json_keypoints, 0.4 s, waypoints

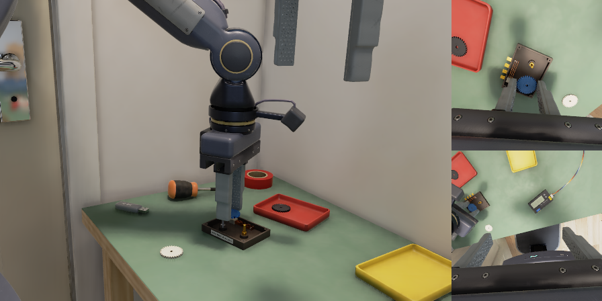R 440 74 280, 0 0 -100, 0 -100 0, 110. L 447 276 44, 0 1 -100, -74 -67 0, 31. Camera 186 -296 319, 39 88 -29, 92 -39 3
{"right": {"points": [440.0, 73.9, 399.7, 439.7, 138.7, 279.6, 439.8, 8.7, 279.8]}, "left": {"points": [447.1, 275.1, 163.8, 428.2, 258.7, 43.7, 466.1, 293.0, 43.9]}}

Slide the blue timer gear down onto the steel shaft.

{"right": {"points": [439.8, 73.5, 399.7, 439.6, 138.4, 279.6, 439.7, 8.4, 279.7]}, "left": {"points": [442.2, 282.1, 160.7, 421.9, 283.6, 40.5, 465.2, 281.7, 41.0]}}
